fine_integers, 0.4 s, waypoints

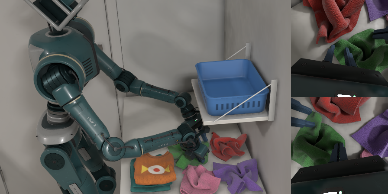R 558 -146 778, 33 33 -89, 71 -71 0, 4. L 582 -17 780, 36 -30 -89, -70 -71 -4, 31. Base. Camera 367 -1516 1845, -1 88 -48, 100 -3 -8
55847,-14611,77819,-26676,-11051,-6603,402,58249,-1661,78035,26988,-11176,6850,3109,0,0,0

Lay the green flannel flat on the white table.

55775,-14625,77306,-26683,-11039,-6478,603,58264,-1570,77436,27029,-11267,6861,2547,-17,-1,-1
